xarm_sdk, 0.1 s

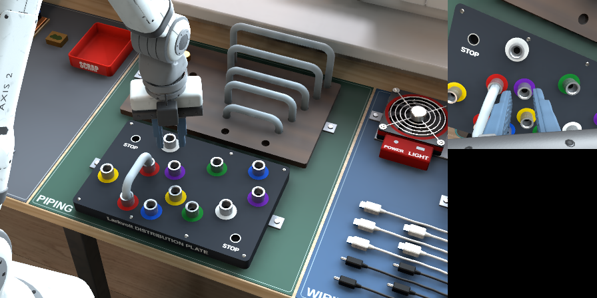R 489 -97 80, 0 0 -100, 35 -94 0, 25. Camera -251 -409 939, 64 19 -74, 27 -96 -1
arm.set_servo_cartesian([489.5, -97.3, 79.7, 180.0, 0.1, 20.7])
arm.set_gripper_position(195)

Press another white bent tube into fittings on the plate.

arm.set_servo_cartesian([510.8, -112.0, 76.3, 179.8, -0.1, 29.7])
